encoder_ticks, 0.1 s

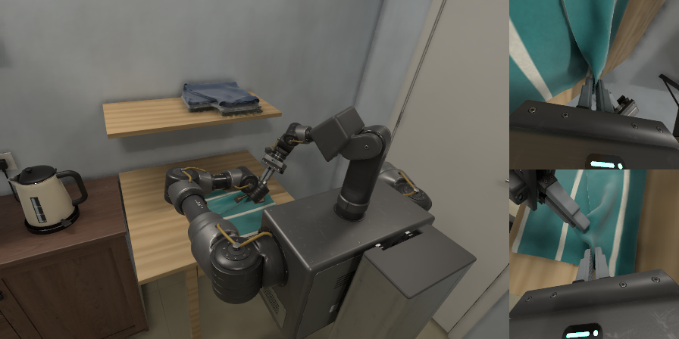R joints 96 19 -120 56 -44 56 -147, 644 -138 880, -18 62 -76, 93 36 7, 6. L joints 84 8 -101 99 -40 -53 57, 606 -84 879, 72 -41 -56, 62 0 79, 9. Torso joints 660. Base. Camera -255 422 1623, 73 -41 -54, -45 -89 7
3145,2269,681,2687,1550,2681,373,6,3007,2134,902,3177,1596,1448,2701,9,660,0,0,2048

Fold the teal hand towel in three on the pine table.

3146,2269,681,2687,1550,2681,372,7,3012,2131,886,3181,1605,1446,2710,5,660,0,0,2048
